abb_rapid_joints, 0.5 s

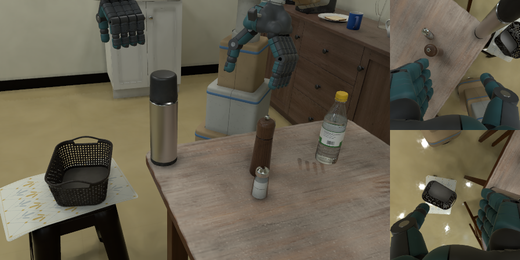R joints 48 15 64 25 -105 -56, 662 -213 1036, 6 15 -99, 39 91 16, 127, tips 0 -80 181, 43 73 184, 14 73 184, -14 73 184, -43 73 184. L joints 42 16 72 20 -99 90, 669 254 1016, 20 -7 -98, -14 -99 4, 127, tips 0 79 181, 43 -73 184, 14 -73 184, -14 -73 184, -43 -73 184. Torso joints 673. Camera 1611 525 1369, -79 -37 -49, -45 89 4
T_ROB_R: MoveAbsJ [48.4,14.6,63.8,24.6,-105.3,-56.5], vmax, fine, tool0;
T_ROB_R: g_MoveTo 127.4;
T_ROB_R: Set_thumb [0.0,-79.7,180.9];
T_ROB_R: Set_index [42.7,73.5,184.0];
T_ROB_R: Set_middle [14.2,73.5,184.0];
T_ROB_R: Set_ring [-14.2,73.5,184.0];
T_ROB_R: Set_little [-42.7,73.5,184.0];
T_ROB_L: MoveAbsJ [41.7,16.0,71.6,20.1,-99.3,90.3], vmax, fine, tool0;
T_ROB_L: g_MoveTo 126.6;
T_ROB_L: Set_thumb [0.0,79.0,181.3];
T_ROB_L: Set_index [42.7,-73.3,183.8];
T_ROB_L: Set_middle [14.2,-73.3,183.8];
T_ROB_L: Set_ring [-14.2,-73.3,183.8];
T_ROB_L: Set_little [-42.7,-73.3,183.8];
Set_torso [673.1];

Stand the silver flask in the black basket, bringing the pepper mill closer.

T_ROB_R: MoveAbsJ [47.9,11.3,63.1,28.9,-95.4,-23.8], vmax, fine, tool0;
T_ROB_R: g_MoveTo 110.0;
T_ROB_R: Set_thumb [0.0,-67.6,180.6];
T_ROB_R: Set_index [42.7,64.9,183.6];
T_ROB_R: Set_middle [14.2,64.9,183.6];
T_ROB_R: Set_ring [-14.2,64.9,183.6];
T_ROB_R: Set_little [-42.7,64.9,183.6];
T_ROB_L: MoveAbsJ [29.7,26.4,77.9,34.8,-79.1,76.3], vmax, fine, tool0;
T_ROB_L: g_MoveTo 91.0;
T_ROB_L: Set_thumb [0.0,60.2,180.7];
T_ROB_L: Set_index [42.7,-54.7,183.9];
T_ROB_L: Set_middle [14.2,-54.7,183.9];
T_ROB_L: Set_ring [-14.2,-54.7,183.9];
T_ROB_L: Set_little [-42.7,-54.7,183.9];
